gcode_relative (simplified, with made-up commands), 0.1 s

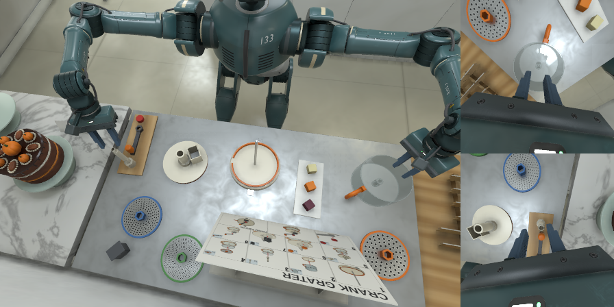R 502 -373 988, 31 8 -95, 37 -93 4, 38. L 438 492 976, 12 -7 -99, -81 -58 -6, 26. Base. Camera 742 106 1648, -37 -14 -92, -19 98 -7

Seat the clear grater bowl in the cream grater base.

T1 G91 G1 X1.0 Y-2.5 Z-1.9 A0.4 B-0.3 C-1.5 S37.7
T2 G91 G1 X7.0 Y16.8 Z-14.0 A-0.7 B0.0 C6.7 S26.0
